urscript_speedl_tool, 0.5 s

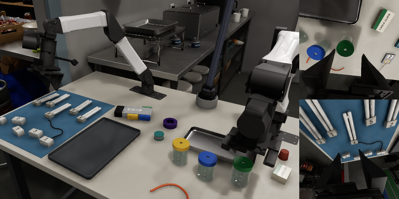R -409 448 968, -18 94 -29, 84 0 -54, 52. L 287 456 547, -2 100 2, 84 2 -54, 75. Camera 565, 1 46 89, 100 -1 0

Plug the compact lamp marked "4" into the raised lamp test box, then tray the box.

speedl(in_tool([-0.066, 0.043, 0.099, -0.05, -0.13, -0.01]), a=5) # right
rq_move(78) # right
speedl(in_tool([0.000, 0.000, 0.000, 0.00, 0.00, 0.00]), a=5) # left
rq_move(0) # left
